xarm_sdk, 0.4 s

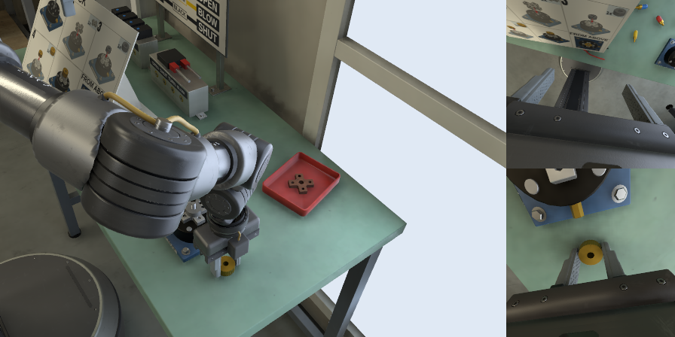R 360 -535 14, 0 0 -100, 100 -3 0, 35. L 315 -33 351, 0 0 -100, 0 -100 0, 110. Camera 53 -922 749, 49 53 -70, 78 -62 7
right.set_servo_cartesian([360.4, -534.8, 14.2, 179.9, 0.0, 88.3])
right.set_gripper_position(268)
left.set_servo_cartesian([314.9, -33.2, 350.6, -179.9, 0.0, 0.0])
left.set_gripper_position(850)

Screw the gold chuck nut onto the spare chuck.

right.set_servo_cartesian([361.5, -524.6, 68.3, 179.8, -0.1, 95.0])
right.set_gripper_position(195)
left.set_servo_cartesian([314.9, -33.1, 350.6, -180.0, 0.0, 0.0])
